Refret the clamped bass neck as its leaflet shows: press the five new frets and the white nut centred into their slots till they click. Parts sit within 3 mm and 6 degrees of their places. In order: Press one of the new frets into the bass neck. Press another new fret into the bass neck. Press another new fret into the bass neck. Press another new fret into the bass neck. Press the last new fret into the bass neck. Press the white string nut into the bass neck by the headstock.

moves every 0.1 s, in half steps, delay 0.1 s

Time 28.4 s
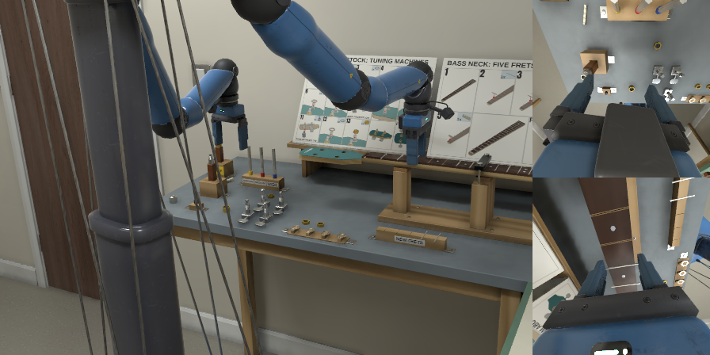C519 R596637676500600500450501413056e544572616 L466637736500600500577500436094e432596666

hold
hold
R499506498
R499496498
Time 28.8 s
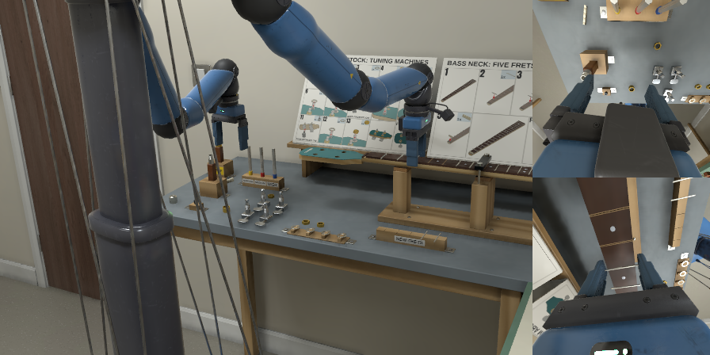C519 R596638676500600500450500413055e544572616 L466637736500600500577500436094e432596666

R499494498
hold
R500494500
hold
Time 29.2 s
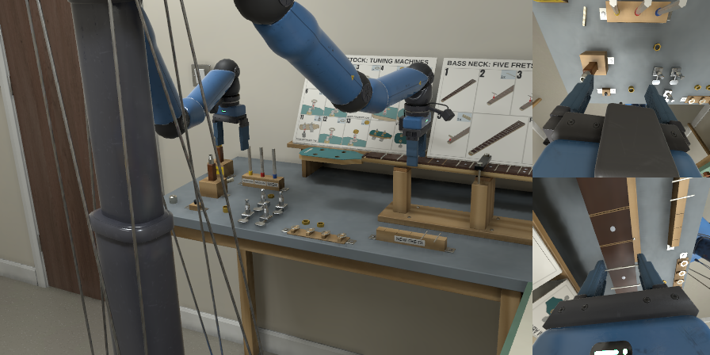C519 R596638676499600499450499413055e544573615 L467638737500600500577500436094e433597666

R500494500502498499513
R500496500
R500496500500500500500
hold
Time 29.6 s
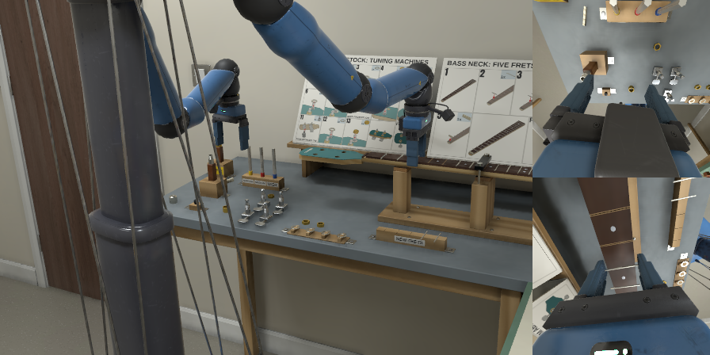C519 R596638676500600500451500413055e543573615 L467638737500600500577500436094e432596666

hold
R499500498
R499498498
R499494498
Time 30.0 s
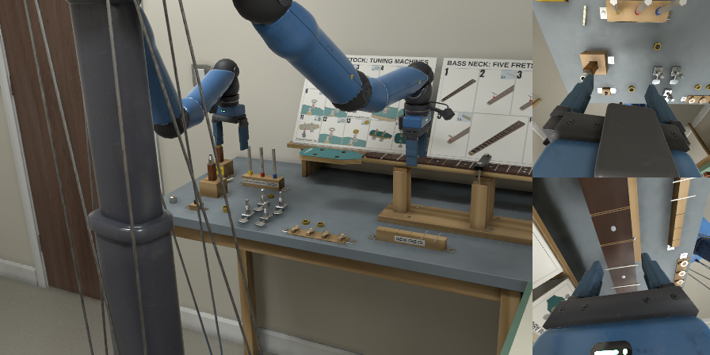C519 R596637676500600500451500413068e544573615 L467638736500600500577500436094e432596666

R499492498
R499482496
R499470488
R497470461
